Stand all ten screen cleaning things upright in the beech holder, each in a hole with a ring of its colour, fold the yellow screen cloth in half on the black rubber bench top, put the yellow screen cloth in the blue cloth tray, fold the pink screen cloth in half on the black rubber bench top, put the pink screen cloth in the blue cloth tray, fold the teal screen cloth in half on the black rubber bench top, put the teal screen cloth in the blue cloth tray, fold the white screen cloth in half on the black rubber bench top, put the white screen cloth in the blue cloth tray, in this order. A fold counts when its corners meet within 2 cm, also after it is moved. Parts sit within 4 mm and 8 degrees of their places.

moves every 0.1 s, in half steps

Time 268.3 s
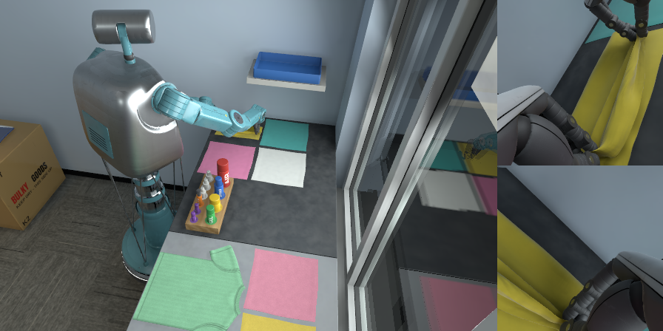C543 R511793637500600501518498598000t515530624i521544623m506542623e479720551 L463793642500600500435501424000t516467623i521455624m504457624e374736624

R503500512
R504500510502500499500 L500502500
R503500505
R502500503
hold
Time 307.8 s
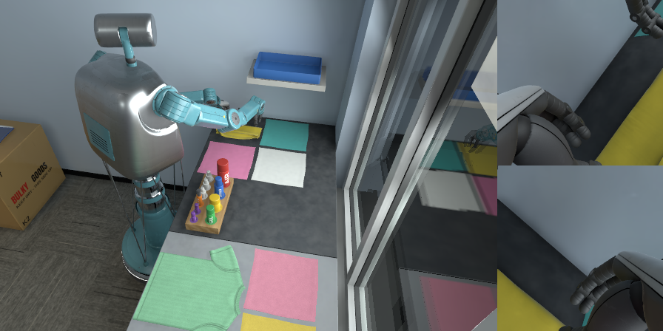C543 R511787647500600504522496597028t515525624i521569625m504569626e475724559 L464787657501600502455503411028t515475625i521432625m504431625e380739622

R503526501e496550498 L501528502e509550454
R500510500e493528500 L500510500e509526459
Le506506475
hold
hold
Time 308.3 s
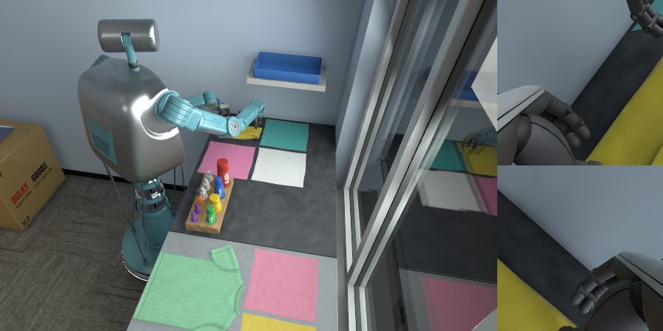C543 R511790647501600504522496597028t515525624i521569625m504569626e474731559 L464790657501600503455503411028t515475625i521432625m504431625e382745614

hold
R500500500
hold
R500504500 L500504500e496500509
R501508497 L499508498e494500513
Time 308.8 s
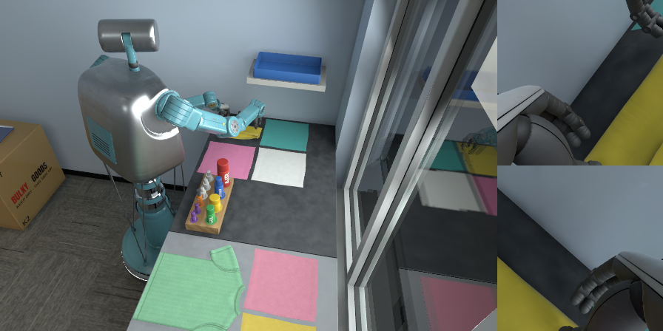C543 R511791647501600504522496597028t515525624i521569625m504569626e474731559 L465791657501600503455503411028t515475625i521432625m504431625e382745615

R501512497 L497512499e493500511
R501512497 L499512498e495500510
R499512498 L499512498e495500510
R499508498 L499508498501500497500e495500510
R499506498 L500506500e495498510
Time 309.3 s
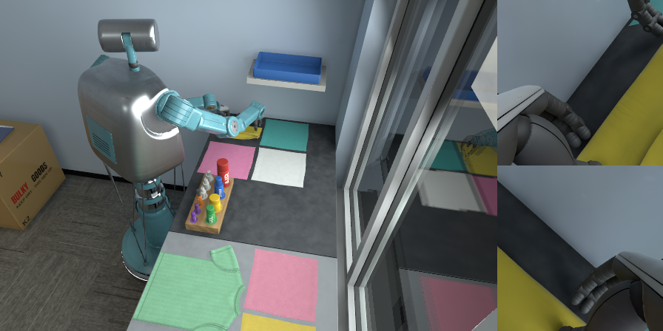C543 R511794646501600504522496597028t515525624i521569625m504569626e474731559 L464794656502600503455504411028t515475625i521432625m504431625e380745618

Le500498507
hold
hold
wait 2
R502504499 L500502500
R502506499 L500506500
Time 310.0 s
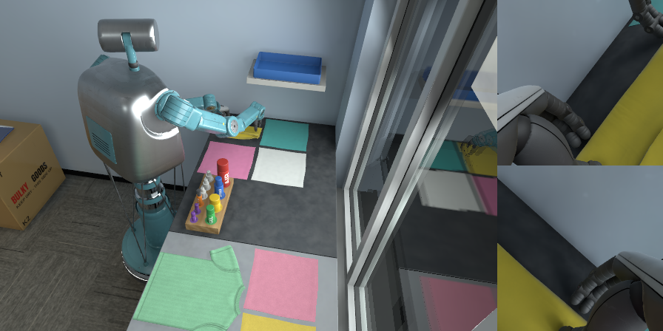C543 R511795646501600503522496597028t515525624i521569625m504569626e474731559 L464794656502600503455504411028t515475625i521432625m504431625e380745619

R500506500 L499506498
R499504503 L499506498
R498506501 L500508500
R500506500
R500508500
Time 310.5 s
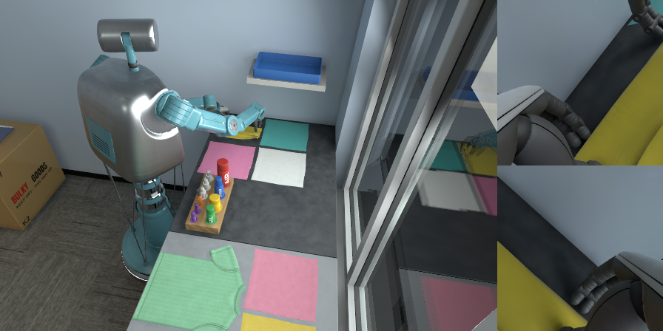C543 R511795646501600504522496597029t515525624i521569625m504569626e474730560 L464795656502600503455504411028t515474624i521432625m504431625e380745618

L498506501
R500508500t500501501
Lt501501500
Rt501501501
hold
Rt501502500
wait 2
R500510500t500507499i500496500m500494499 L501506502t500496500i500505500m500504500
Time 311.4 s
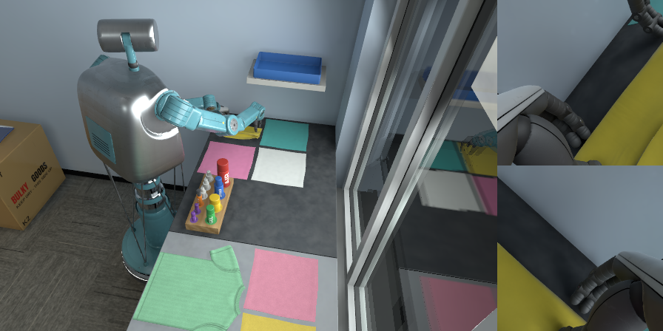C543 R511795646501600503522497597029t515524625i521569625m504569626e474730561 L464795656502600503455504411027t515474624i521432625m504431625e380745618

R501508502 L502506503
R500508504t500502499i500496500 L504506507i500505500m500505500
R502508506i500495500m500495500 L504506510t500498500i500506500m500505500
R503506508m500496500 L504506510t501500500i500505500
R503506508t501501500i500495500m500496500 L503506508i500506500m500505500
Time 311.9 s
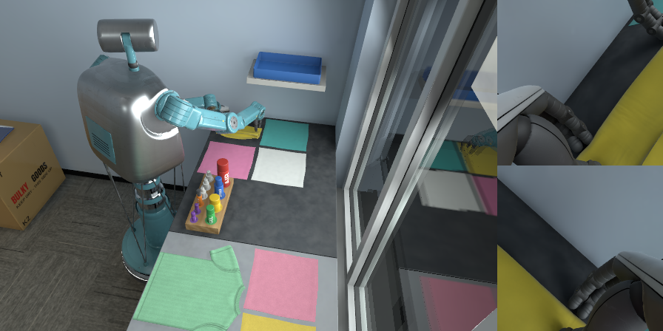C543 R512795647500600503522497597022t515523624i521562625m504560625e473728563 L465795657502600503455504411021t514475625i521440626m504438625e381744619

R503506508i500495500m500495500 L504508510i500506500m500505500
R502506506t500502500i500495500 L504506510i500506500m500505500
R502506506i500495500m500495500 L502506511i500506500m500505500
R503506508i500495500m500495500 L502506511i500506499m500505500
R502506506i500495500m500495500 Li500506499m500505500
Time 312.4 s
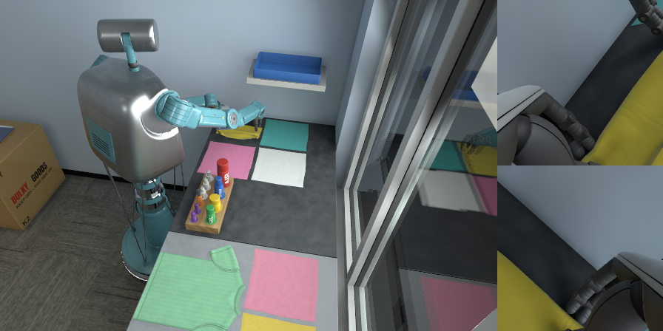C543 R512795649501600503522497597019t515521625i521555626m504554625e473725566 L465795659502600503455503411016t515477625i521448626m504445625e382743620

Ri500494500m500495500 L502508506i500506499m500505500
Ri500494499m500495500 Lm500505500
Ri500494499m500495500 Lm500505500
Rt501515497i499494497m500497498 L499506503t501488498i500503499m500502499
R501508502t502526494i499488495m501495497 Lt502477495i499508496m500504497
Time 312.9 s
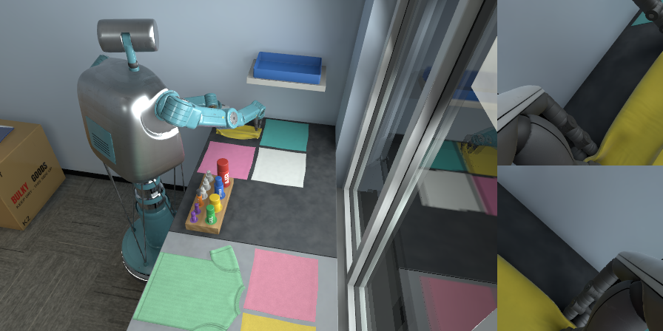C543 R512795649501600503522497597004t515526624i520544624m504547624e473725566 L466795659502600503455503411005t515474624i521456624m504452625e382743620

Rt503534489i498484492m501492495 Lt503469491i498514493m500506496
Lt503472490i497514493m501508496
Ri497487493m500494497 Lt502473490
Rt503524491i497486492 Lt503472489m501506497
Rt503525491i498485492m499493497
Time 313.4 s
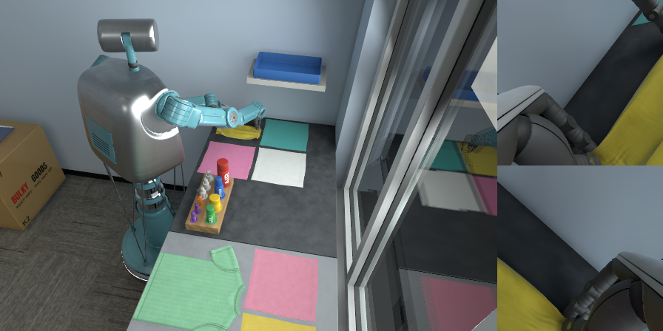C543 R512795649501600504522496597000t515534623i521544624m506545623e473724567 L466795659502600503455504411000t516469624i521456624m506455624e382743620

hold
R499502498 L500504500
R499500498t503525490 L500502500e498500508
R501498497 L499498498e497498514
R501492497502500499500 L499494498e496498512
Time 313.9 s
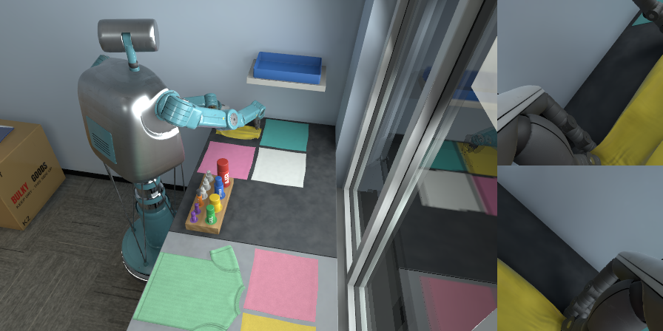C543 R512795649501600504522496597000t515534623i521545624m507545624e473726565 L465794659502600503455504411000t516468624i521455624m507455624e381743621

R501486494 L498488497503500501500e496500509
R500482493 L498484494e495500510
R499480491502498499500 L496480490e493500511
R499478487 L495480489502502499500e489502512
R497478481502500499500 L494478483502504499500e488502515
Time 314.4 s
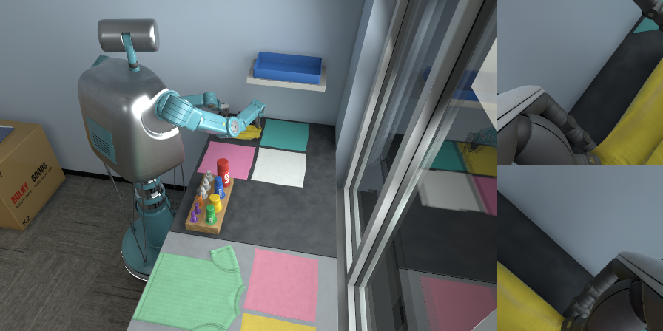C543 R512790647502600505522494598000t515534623i521545624m507545624e474731559 L465790657503600505454506411000t516468624i521455624m507455624e379743624

R498478478502502499500 L493478481500506500500e487500517
R499478479 L493478481500506500500e490500514
R499480479 L494482483e490504506
R498482482500502500500 L495484484500504500500
R500486486 L496486486501504502500
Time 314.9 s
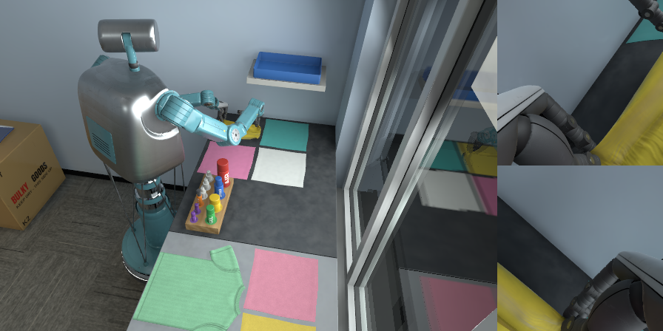C543 R511784642502600506523494597000t515534624i520545624m507545624e476736550 L464784652503600506450506413000t516468624i521455624m507455624e376744626

R500488488 L495488489
R501490490 L496492490500502500500
R503494493 L497496495
R503496498 L499498498
L498498501
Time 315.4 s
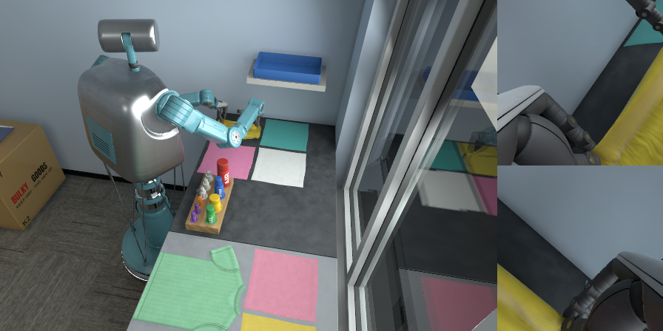C543 R511783640502600506523494597000t516534624i520545624m507545624e476737548 L463783650503600506450507414000t516468624i521455624m507455624e376744626

hold
R502500499502500499500 L498500501
hold
hold
hold
R503494501 L498496501
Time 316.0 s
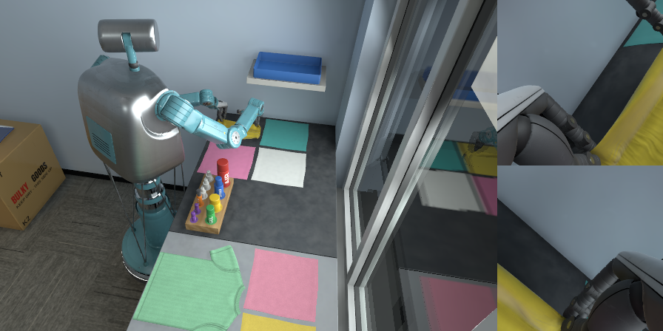C543 R510782640502600507523493597000t516534624i520545624m507545624e476738547 L463783650503600506450507414000t516468624i521455624m507455624e376744626

R503480501e498478504 L498482501502500499500e497480499
R504468500e494460506 L499468503e496462498
R503464501e493454507 L498464501e498456497
R502480499e494470506 L498480501e498472497
hold
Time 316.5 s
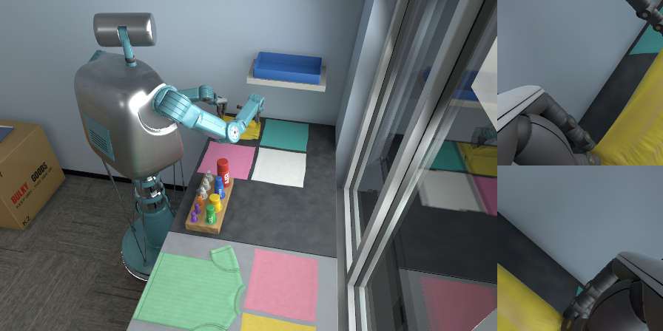C543 R510776640502600507523493597000t516534624i520545624m507545624e475730548 L463776650504600507450508414000t516468624i521455624m507455624e375737626

hold
R503502501
hold
hold
R503500498 L499498498
R502498496 L498496497500502500500
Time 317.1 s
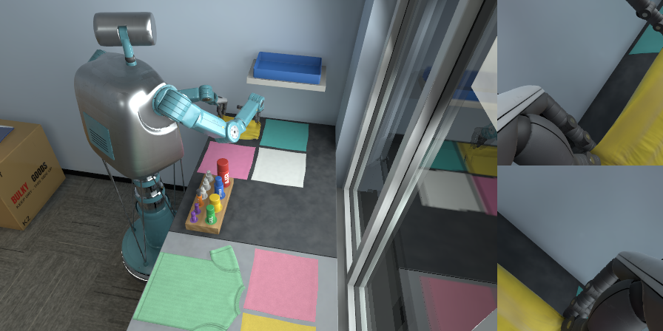C543 R510776640502600507523493597000t516534624i520545624m507545624e475730548 L463776650504600506450507414000t516468624i521455624m507455624e375737625

R502494492498500501500 L498494494
R501490490 L498490489500504500500
R500486486499500503500 L498486485
R498482482499500503500 L497484481502504499500
R496478479499500503500 L496478474502506499500
